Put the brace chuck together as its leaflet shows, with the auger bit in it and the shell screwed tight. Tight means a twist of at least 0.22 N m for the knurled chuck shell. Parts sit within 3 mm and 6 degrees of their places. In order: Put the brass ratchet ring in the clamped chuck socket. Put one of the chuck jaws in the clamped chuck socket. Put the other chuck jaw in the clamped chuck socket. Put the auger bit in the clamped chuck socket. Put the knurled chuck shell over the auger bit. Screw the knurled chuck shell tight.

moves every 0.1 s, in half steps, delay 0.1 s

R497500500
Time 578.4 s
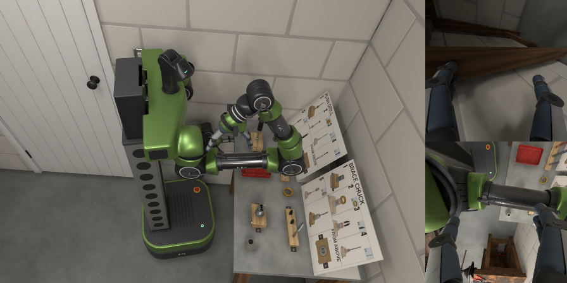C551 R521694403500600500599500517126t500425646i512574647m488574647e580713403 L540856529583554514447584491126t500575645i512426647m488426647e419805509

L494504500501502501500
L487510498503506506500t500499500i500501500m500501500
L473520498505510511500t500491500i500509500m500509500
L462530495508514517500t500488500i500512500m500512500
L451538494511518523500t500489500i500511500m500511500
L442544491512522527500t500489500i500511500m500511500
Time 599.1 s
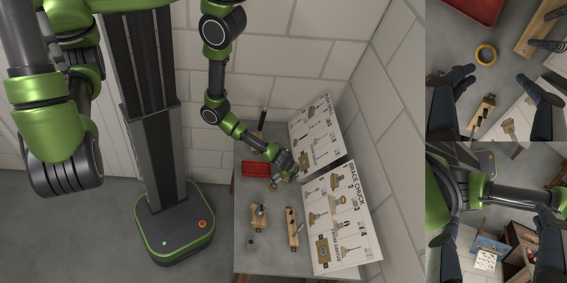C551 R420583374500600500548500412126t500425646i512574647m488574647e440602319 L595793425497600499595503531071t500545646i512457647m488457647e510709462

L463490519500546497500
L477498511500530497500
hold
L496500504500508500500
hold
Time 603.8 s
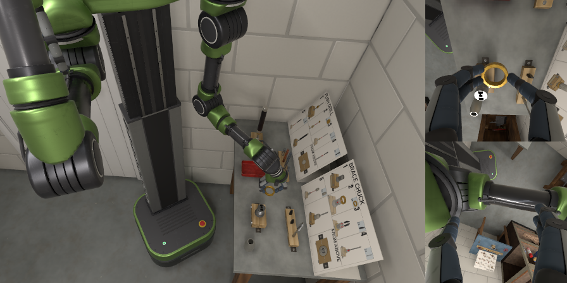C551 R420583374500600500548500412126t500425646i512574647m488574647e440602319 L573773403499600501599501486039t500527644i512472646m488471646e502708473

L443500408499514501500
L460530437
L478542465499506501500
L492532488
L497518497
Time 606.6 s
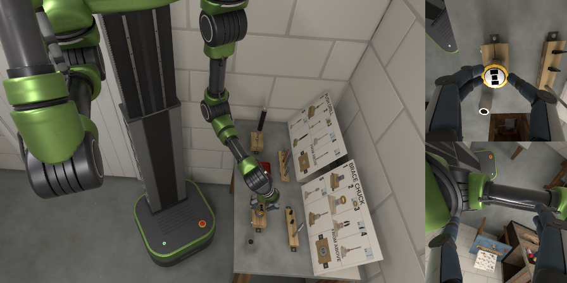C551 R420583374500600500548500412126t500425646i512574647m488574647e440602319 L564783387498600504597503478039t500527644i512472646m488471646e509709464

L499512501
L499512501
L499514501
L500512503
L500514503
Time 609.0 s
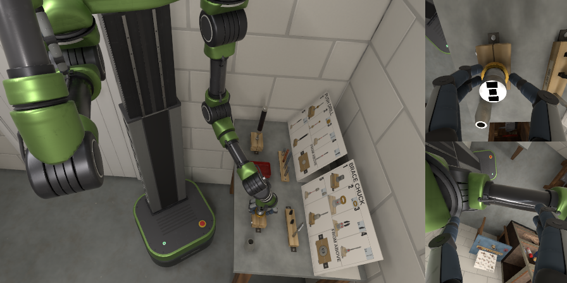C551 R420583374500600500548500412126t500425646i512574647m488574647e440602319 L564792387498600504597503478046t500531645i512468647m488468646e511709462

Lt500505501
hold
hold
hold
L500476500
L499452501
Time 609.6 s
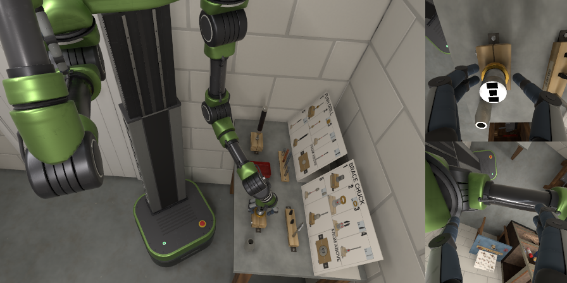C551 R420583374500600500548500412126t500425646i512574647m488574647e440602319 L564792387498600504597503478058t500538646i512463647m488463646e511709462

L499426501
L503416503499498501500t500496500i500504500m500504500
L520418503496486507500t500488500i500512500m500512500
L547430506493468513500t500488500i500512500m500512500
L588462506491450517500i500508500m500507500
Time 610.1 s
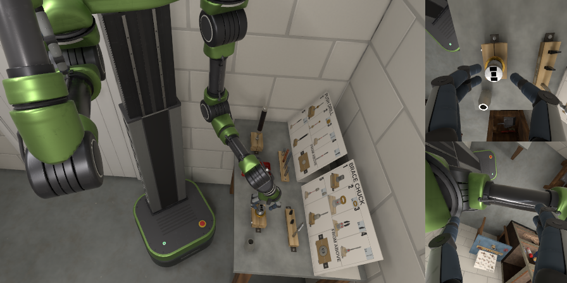C551 R420583374500600500548500412126t500425646i512574647m488574647e440602319 L566778387496600503598504481045t500531646i512469647m488470647e509709465

L624496507490436518500t500492498i500506499m500505499
L648530509490430518500t500496500i500503500m500503500
L652548510490428515500t500493498i500505499m500505499
L637558511491432514500t500485495i500512497m500512497
L613558512490440512500t500498500i500502500m500501500
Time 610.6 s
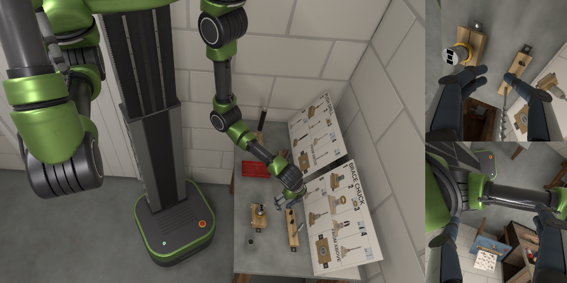C551 R420583374500600500548500412126t500425646i512574647m488574647e440602319 L588778388485599492597516520028t500522645i512477646m488477646e520708452

L575556509493456510500t500506502i500498501
L541550508496474504500
L515536505499488501500i500497501m500498501
hold
hold
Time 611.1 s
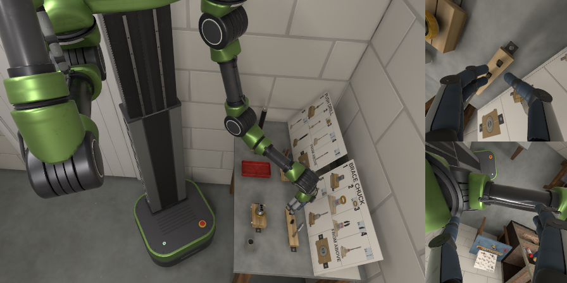C551 R420583374500600500548500412126t500425646i512574647m488574647e440602319 L603790389482597483586524546027t500523645i512479646m488478646e534704443

hold
hold
hold
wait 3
L497512503t500499500i500502500m500501500
L497526503t500493498i500506498m500505498
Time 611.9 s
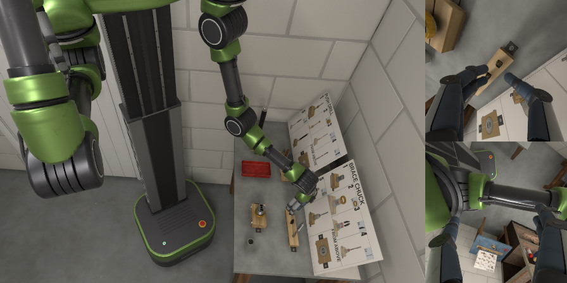C551 R420583374500600500548500412126t500425646i512574647m488574647e440602319 L603790389483597483586524546028t500523645i512478647m488478646e534704443

L497538503t500498500i500502500m500502500
L499538501t500493498i500506499m500506499
L499534501t500500501i500501500m500500501
L497526503t500502501i500498501m500499501
L497516503
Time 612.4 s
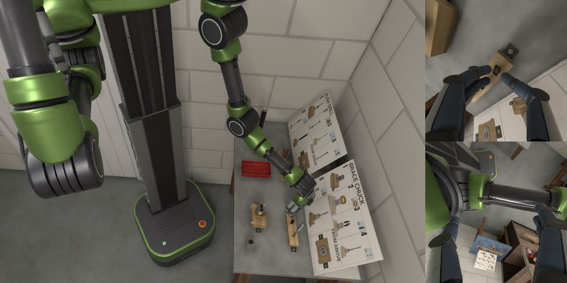C551 R420583374500600500548500412126t500425646i512574647m488574647e440602319 L603798389482597483586524546018t500517644i512484646m488482646e536703441

hold
Lt500503501i500499500
Lt500499501i500505500m500504500
Lt500498501m500505500
Lt500497501i500506500m500505500
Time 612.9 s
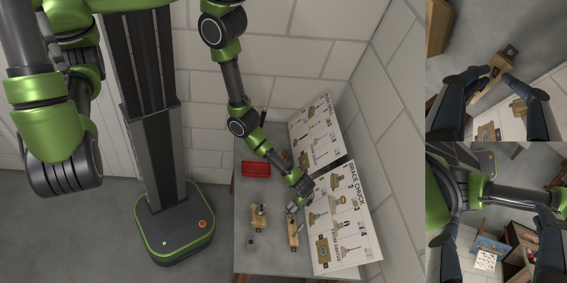C551 R420583374500600500548500412126t500425646i512574647m488574647e440602319 L603798390483597483586523546018t500517645i512483647m488483647e537702440

Lt500497501i500506500m500505500
Lt500497501i500506500m500505500
Lt500496501i500500499m500505500
Lt500496500i500499499m500505500
Lt500501500m500505500
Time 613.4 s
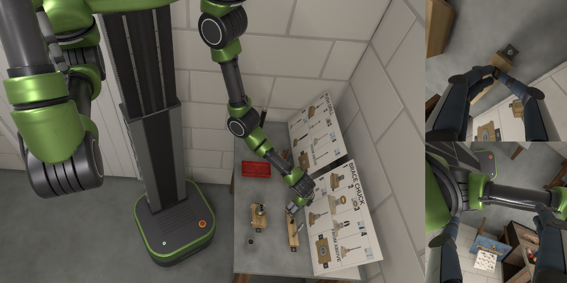C551 R420583374500600500548500412126t500425646i512574647m488574647e440602319 L603799390483597483586523546006t500512646i512487647m488490647e537702440

Lt500499500i500502500m500501500
Lt500494498i500507498m500504498
Lt500488495i500512496m500508496
Lt500485492i500515493m500511494
Lt500487493i500516493
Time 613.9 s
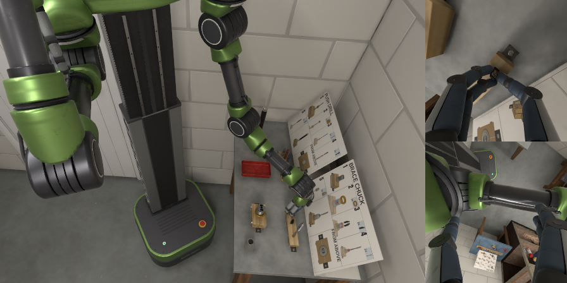C551 R420583374500600500548500412126t500425646i512574647m488574647e440602319 L603799390483597483586523546000t500508644i512486647m488496645e537702440

Lt500488494m500506497
Li500517493
hold
Lt500489495
hold
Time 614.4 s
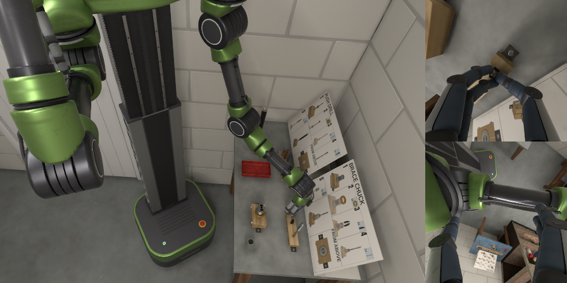C551 R420583374500600500548500412126t500425646i512574647m488574647e440602319 L603799390483597483586524546000t500507643i512486647m488499643e537702440

hold
L500474500
L499452501500498500500
L497440503500486500500
L491446505500470500500
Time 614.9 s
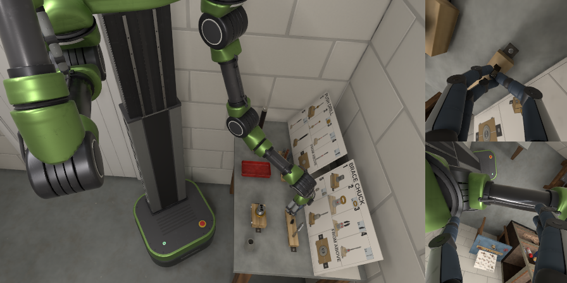C551 R420583374500600500548500412126t500425646i512574647m488574647e440602319 L603796389483597483585523546000t500507644i512486647m488499643e536703441

L488460508499448501500
L483472511499428501500
L478482512500416500500
L476488512500410500500
L471492513501410501500
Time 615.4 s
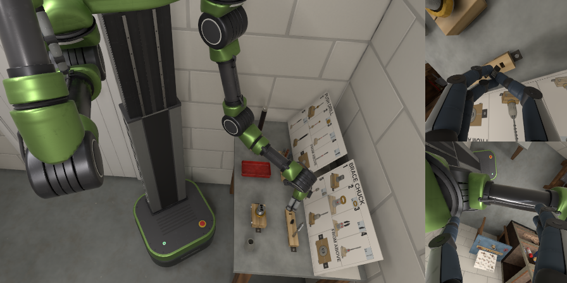C551 R420583374500600500548500412126t500425646i512574647m488574647e440602319 L600788391491597477559524577000t500507644i512486647m488499643e532705444

L470494515500408500500
L467494515500408500500
L467496515500408500500
L467496515500408500500t500489495i500518492
L466496513500410500500
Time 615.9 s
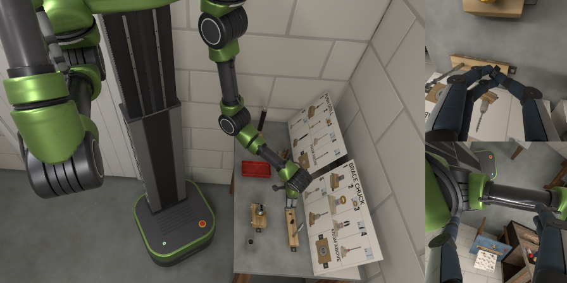C551 R420583374500600500548500412126t500425646i512574647m488574647e440602319 L594787393507597476501524597000t500507644i512486647m488499643e529706446

L466494513499410501500
L464492512497410500500
L464492512497408500500
L464488512496408498500
L463484510496408498500
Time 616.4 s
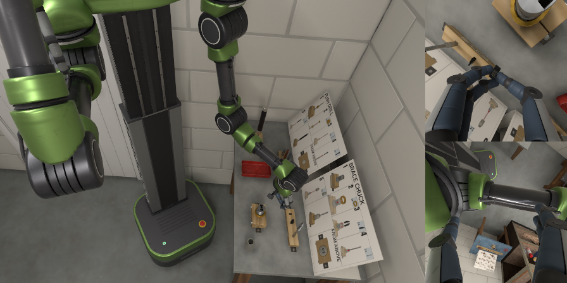C551 R420583374500600500548500412126t500425646i512574647m488574647e440602319 L588786395521596484443525578000t500507644i512486647m488499643e525707448

L463478510494408497500
L462472509493408498500
L460464504494408500500
L458454502496408501500
L451444497498410504500
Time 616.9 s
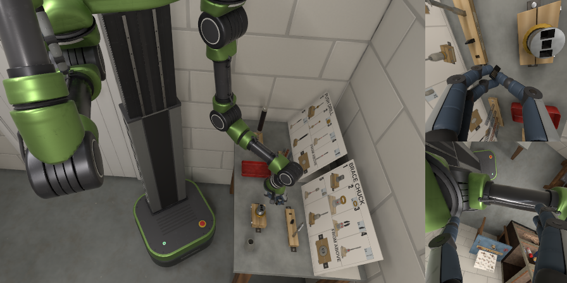C551 R420583374500600500548500412126t500425646i512574647m488574647e440602319 L581781397529596497408529528000t500507644i512486647m488499643e520708453

L440436488500410506500t500490496
L428432479501410507500
L422448472501416507500
L423470468501428507500
L443504477500450506500
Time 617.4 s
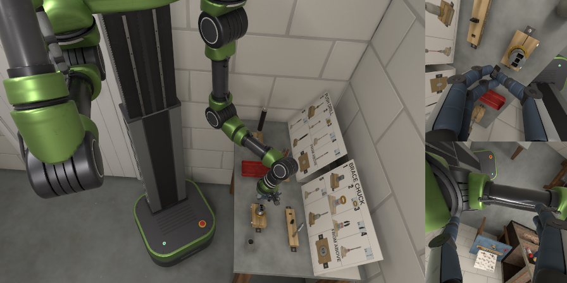C551 R420583374500600500548500412126t500425646i512574647m488574647e440602319 L568769393523597513408526470000t500508644i512487647m488500643e515708457

L467524485501470504500
L487526495500486503500
hold
hold
hold
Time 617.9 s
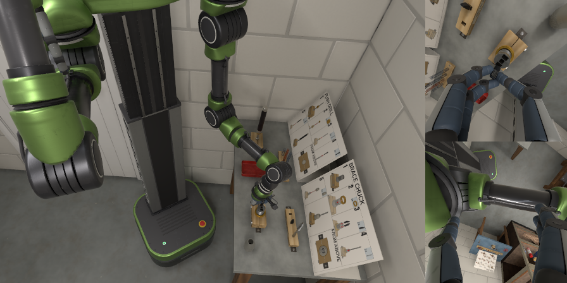C551 R420583374500600500548500412126t500425646i512574647m488574647e440602319 L562772390517597518415524454000t500508644i512487647m488500643e514709457

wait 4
Li500518492
hold
hold
L499500501500500497500
L500504500502498496500
L499506499
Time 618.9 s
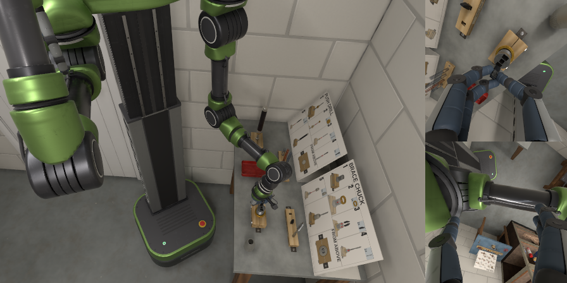C551 R420583374500600500548500412126t500425646i512574647m488574647e440602319 L562772390518597517415524454000t500508644i512487647m488500643e514709457

L500510500
L500510500501498499500
L500512503
L500512503
L500512503i500519491
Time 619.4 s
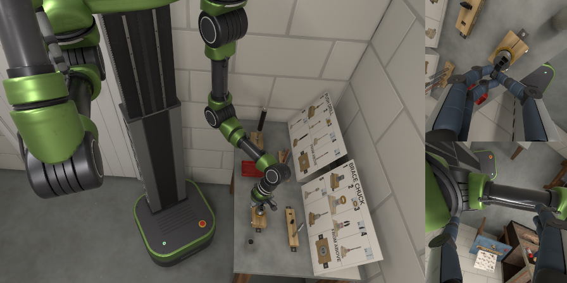C551 R420583374500600500548500412126t500425646i512574647m488574647e440602319 L562774390519596519416526453000t500508644i512487647m488500643e514709457

L499512501
L499512501
L499512501
L500512503
L500510503
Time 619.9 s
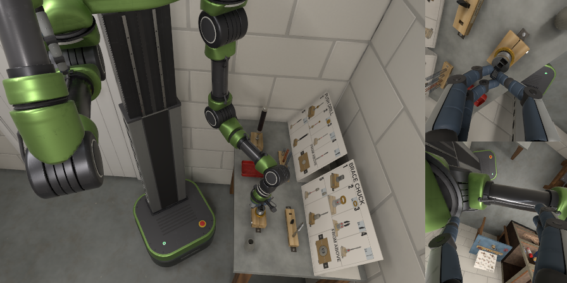C551 R420583374500600500548500412126t500425646i512574647m488574647e440602319 L562777390519596519416526453000t500508644i512487646m488500643e515709457

hold
hold
hold
Lt500492497i500514494m500503499
Lt500497499i500505498m500501499
Lt500501500i500499500m500499500
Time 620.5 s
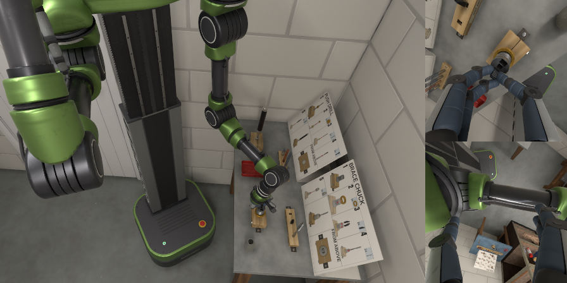C551 R420583374500600500548500412126t500425646i512574647m488574647e440602319 L562779390519596519416526453000t500508644i512487647m488500643e515709457

Lt500502500i500498500m500498500
Lt500504500i500497500m500497500
Lt500505500i500497500m500496500
Lt500512501i500492500m500486502
Lt500513501i500495499m500486502
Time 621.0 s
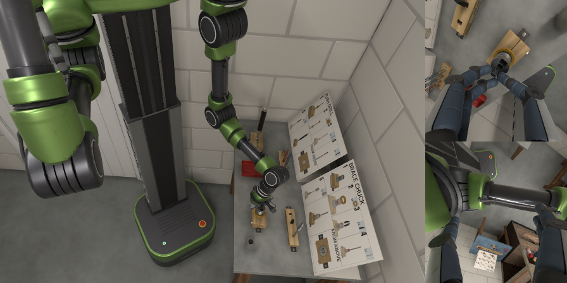C551 R420583374500600500548500412126t500425646i512574647m488574647e440602319 L562778390519596519416526453004t500511644i512483647m488496643e515709457

Lt500513501i500499499m500488502
Lt500512502i500501500
L499502501t500511502
Lt500500501m500498501
Lt500495500
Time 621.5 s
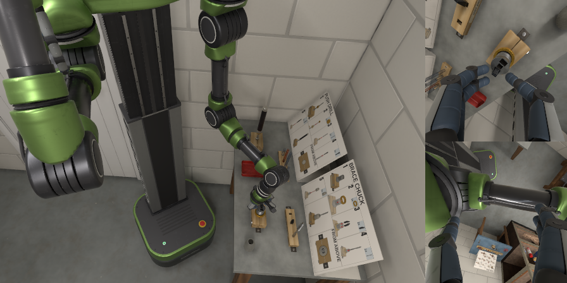C551 R420583374500600500548500412126t500425646i512574647m488574647e440602319 L562779390519596519416526453029t500526645i512480647m488482646e515709457

hold
hold
hold
hold
L500474503
L500450503499502499500t500502500i500498500m500498500
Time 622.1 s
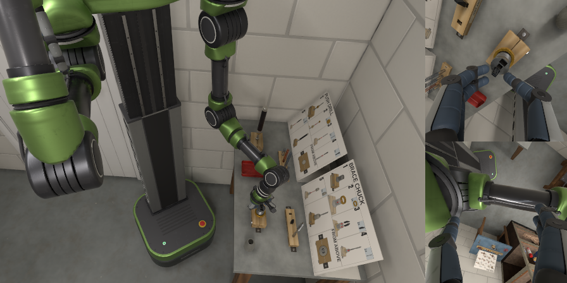C551 R420583374500600500548500412126t500425646i512574647m488574647e440602319 L562778390519596519416526453025t500521645i512480647m488480647e515709457

L501436501497510497500
L501438501496524493500t500501500i500499500
L504450502493546484500
L510464502492564477500
L516476502492578471500
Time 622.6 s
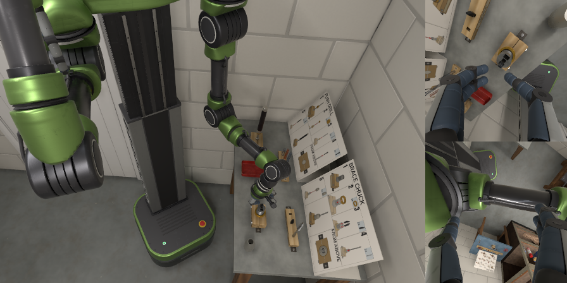C551 R420583374500600500548500412126t500425646i512574647m488574647e440602319 L563768390525596514412528462028t500523645i512478647m488479647e513709459

L523484501492584469500
L528490501494588467500
L535496500495590469500
L540502498499590470500
L542506498502590473500
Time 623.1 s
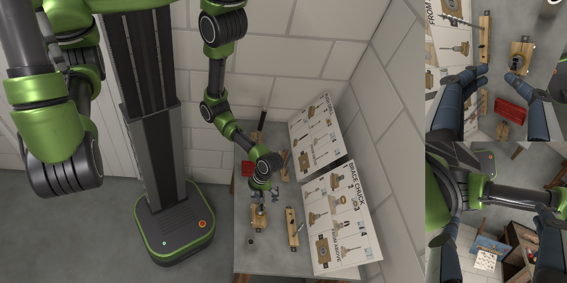C551 R420583374500600500548500412126t500425646i512574647m488574647e440602319 L568765389545588489412547512028t500523645i512478647m488478647e509709465

L545512499505592476500
L548516499508592479500
L550522497509594480500
L550526494512592483500
L550530494513592485500
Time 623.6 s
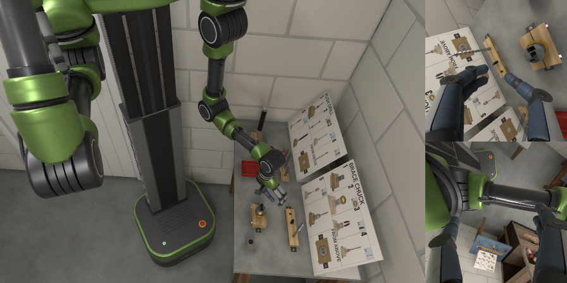C551 R420583374500600500548500412126t500425646i512574647m488574647e440602319 L577767388543582462445558561028t500523645i512478647m488478647e508709465

L550530492516592488500
L550532492519594488500
L548532490520594489500
L547534489522592491500
L546532487524592491500
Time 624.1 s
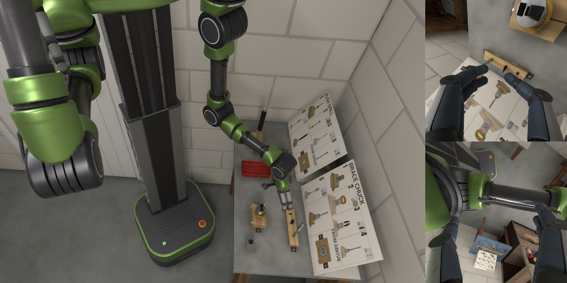C551 R420583374500600500548500412126t500425646i512574647m488574647e440602319 L587774385520584449500552585028t500523645i512478647m488478647e514709459

L546532484524590491500
L544532483527590491500
L544532480529590492500
L543532476531588492500
L539530474531582495500
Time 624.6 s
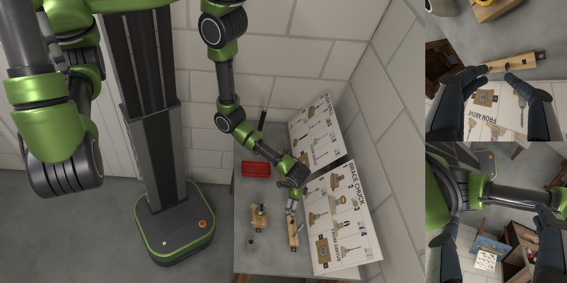C551 R420583374500600500548500412126t500425646i512574647m488574647e440602319 L596781382495591460555536575028t500523645i512478647m488478647e526707448

L533530474530572497500
L520532481520550498500
L512536489513530499500
L503528497
hold
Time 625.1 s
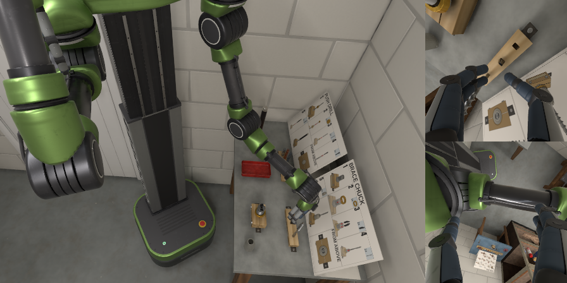C551 R420583374500600500548500412126t500425646i512574647m488574647e440602319 L602788378483597482584524548028t500523645i512478647m488478647e537701437

L499504501
hold
hold
hold
hold
hold
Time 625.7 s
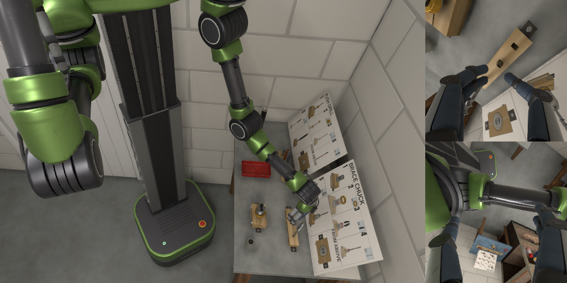C551 R420583374500600500548500412126t500425646i512574647m488574647e440602319 L602790378483597483585523547028t500523645i512478647m488478647e538701435

hold
L498512504m500501500
L497526506t500496499i500504499m500504499
L497538506t500498500i500502500m500502500
L498540504t500494499i500505499m500505499
L500534503t500501500i500499500m500499500
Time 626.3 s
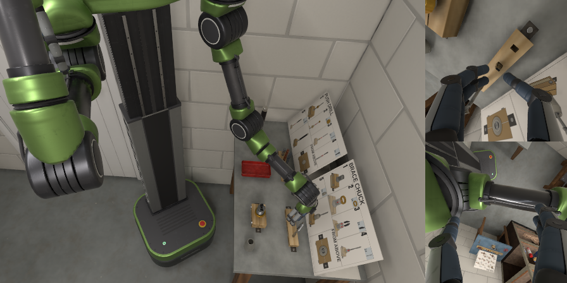C551 R420583374500600500548500412126t500425646i512574647m488574647e440602319 L602794378483597483585523547023t500521645i512480646m488481646e539700434

L500528503t500501500i500499500m500499500
Lt500502501
hold
hold
Lt500499501i500503500m500503500
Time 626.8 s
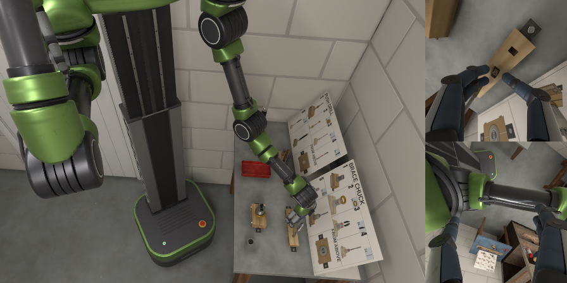C551 R420583374500600500548500412126t500425646i512574647m488574647e440602319 L602798378483597483585523547021t500519644i512480646m488481646e542698432

Lt500497501i500504500m500504500
Li500504500m500504500
L496504501499502501500t500497500i500504500m500504500
Lt500496500i500504500m500504500
Li500504500m500504500
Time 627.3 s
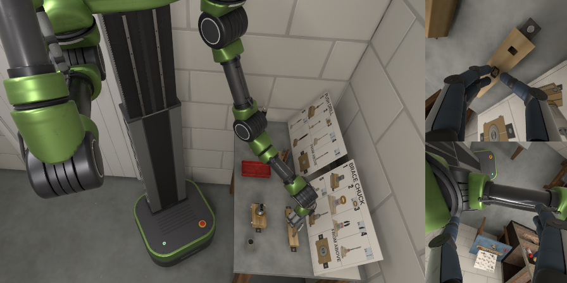C551 R420583374500600500548500412126t500425646i512574647m488574647e440602319 L603799378483597483586523547013t500515645i512484646m488485646e542698432

Lt500497501i500499500m500504500
Lt500497501m500504500
Lt500502501m500504500
Lm500505500
Lm500505500
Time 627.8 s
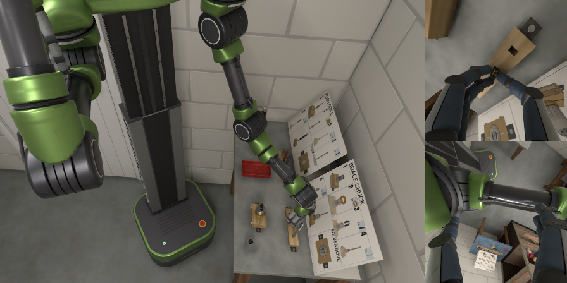C551 R420583374500600500548500412126t500425646i512574647m488574647e440602319 L602799378483597483586523546006t500510645i512484647m488491646e542698432

Lt500499500i500502500m500501500
Lt500492497i500507498m500504497
Lt500486494i500512496m500509495
Lt500486493i500513495m500510495
Li500514494
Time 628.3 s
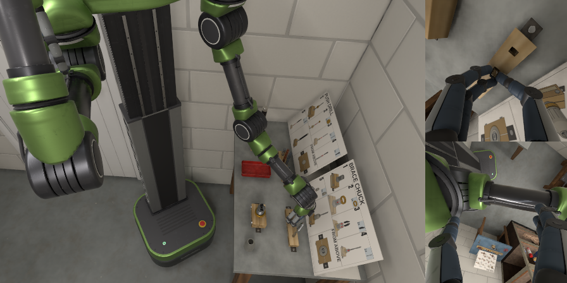C551 R420583374500600500548500412126t500425646i512574647m488574647e440602319 L602799378483597483586524546000t500508644i512485646m488496645e542698432

hold
Lt500489495
hold
hold
L499472501
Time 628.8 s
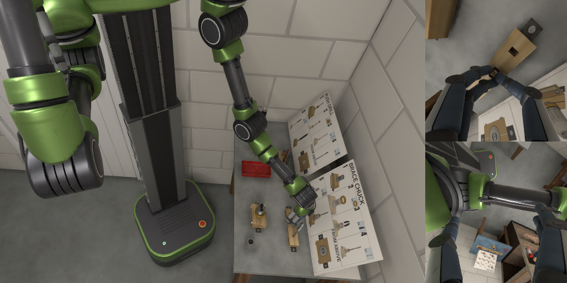C551 R420583374500600500548500412126t500425646i512574647m488574647e440602319 L602799378483597483586524546000t500506643i512485646m488499644e542698432

L496446504
L481422512
L458412520500502500500
L423404517
L394398512
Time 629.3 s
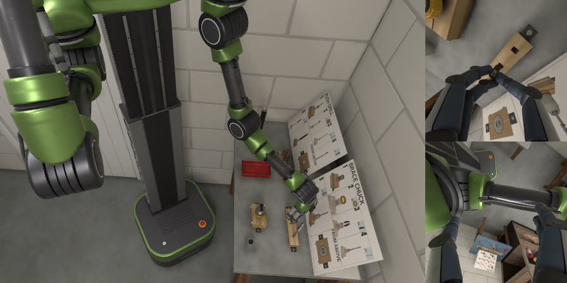C551 R420583374500600500548500412126t500425646i512574647m488574647e440602319 L601791379483597483586523546000t500506643i512485646m488499644e535702438

L370398504
L360404503
L364430513
L378460525501498501500
L413498527
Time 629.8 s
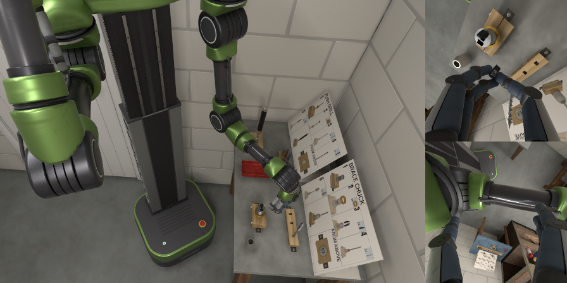C551 R420583374500600500548500412126t500425646i512574647m488574647e440602319 L579772380483597483586523545000t500506643i512485646m488499644e518708452

L448524521
L478528512
hold
L498508504499500501500
L500502503
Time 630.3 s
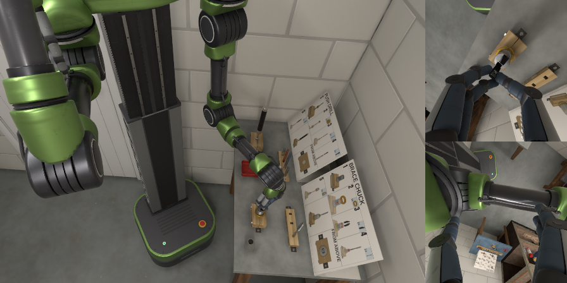C551 R420583374500600500548500412126t500425646i512574647m488574647e440602319 L565772384483597483586523546000t500506643i512485646m488499644e513709458

hold
hold
hold
Lt500490495i500515493
hold
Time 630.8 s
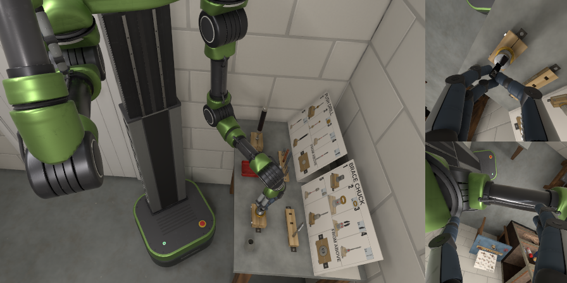C551 R420583374500600500548500412126t500425646i512574647m488574647e440602319 L565773384483597483586524546000t500506643i512485646m488499644e513709459

hold
L501500501500500503500
L501502501500500508500
L503504503500500511500
L503504503498500510500
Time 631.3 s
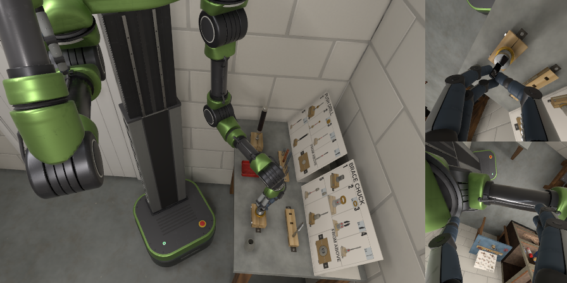C551 R420583374500600500548500412126t500425646i512574647m488574647e440602319 L565773384481597483585525546000t500506643i512486646m488499643e513709458

L503506503
L501508501
L499510501
L499510501
L499510501
